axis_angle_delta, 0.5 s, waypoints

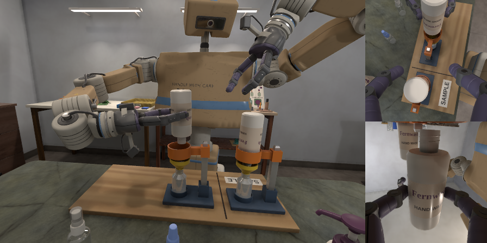R 419 6 246, -47 87 15, -88 -47 -2, 45, tips 0 -31 146, 0 31 146. L 376 141 311, 25 -48 -84, -91 -42 -2, 65, tips 0 41 146, 0 -40 147. Base. Camera 831 123 325, -94 -24 -23, -26 97 3

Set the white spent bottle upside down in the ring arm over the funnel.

right position: 0.1 -0.4 -1.6; rotation: -0.59 0.67 -0.45 0.1; gripper: 3.0; thumb: 0.0 1.0 -0.2; index: 0.0 -1.5 -0.3
left position: 0.0 0.0 0.0; rotation: 0.96 0.29 0.03 0.1; gripper: 6.5; thumb: 0.0 0.0 0.0; index: 0.0 0.0 0.0
